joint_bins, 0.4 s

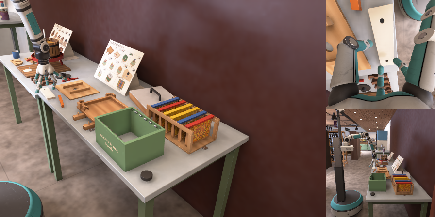R joints -8 67 94 0 16 -90, 567 75 48, 3 0 -100, -13 99 0, 71, tips 0 -43 147, 113 -37 129, 25 35 146, -26 35 146, -113 -37 129. Torso joints 886. Base. Camera -312 -1349 718, 75 48 -46, 56 -83 6

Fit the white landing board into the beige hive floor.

129 127 130 129 126 182 115 128 128 128 128 128 128 128 128 128 128 128 128 128 128 128 128 128 128 128
